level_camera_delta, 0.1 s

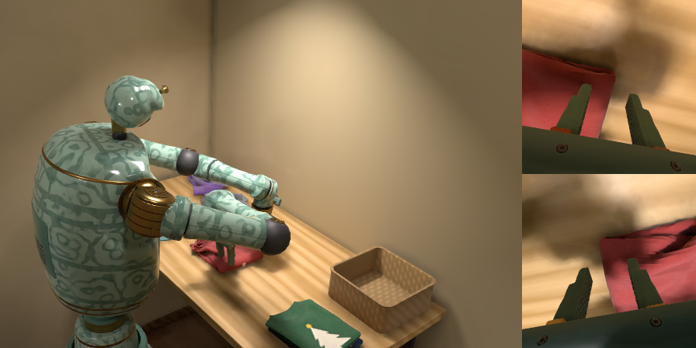R -53 981 1474, 11 99 11, -65 -1 76, 42. L 52 981 1554, 0 100 0, 64 0 -77, 42. Base. Camera 1041, 2 42 91, 100 -6 0

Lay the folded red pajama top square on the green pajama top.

R497515502 L498517502501500500500 B500500500
